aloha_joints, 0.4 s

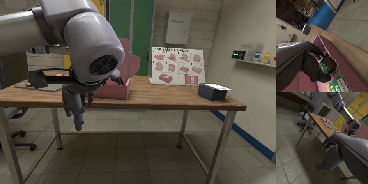R joints 16 2 92 48 -109 -84, 445 -156 902, -2 11 -99, -16 98 12, 50, tips 15 15 124, 23 79 126, 5 79 126, -14 80 121, -35 80 109. L joints 30 -5 52 -1 -42 -33, 658 227 841, 15 27 -95, -88 48 0, 62, tips 15 -4 124, 24 -82 126, 5 -79 126, -12 -41 59, -27 -39 53. Torso joints 561. Base. Camera 440 -514 1097, 43 84 -33, 90 -43 6
[0.528, -0.088, 0.915, -0.023, -0.736, -0.576, 0.64, 0.015, -0.004, 0.124, 0.024, -0.082, 0.126, 0.005, -0.079, 0.126, -0.012, -0.041, 0.059, -0.027, -0.039, 0.053, 0.279, 0.032, 1.600, 0.838, -1.907, -1.467, 0.52, 0.015, 0.015, 0.124, 0.023, 0.079, 0.126, 0.005, 0.079, 0.126, -0.014, 0.080, 0.121, -0.035, 0.080, 0.109, 0.561, 0.000, 0.000, 0.000]

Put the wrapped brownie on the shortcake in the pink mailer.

[0.528, -0.088, 0.915, -0.023, -0.736, -0.576, 0.99, 0.015, 0.011, 0.123, 0.025, -0.101, 0.125, 0.005, -0.101, 0.125, -0.011, -0.040, 0.065, -0.027, -0.038, 0.058, 0.279, 0.032, 1.600, 0.838, -1.907, -1.467, 0.52, 0.015, 0.015, 0.124, 0.024, 0.080, 0.126, 0.005, 0.080, 0.126, -0.014, 0.080, 0.121, -0.035, 0.080, 0.109, 0.561, 0.000, 0.000, 0.000]
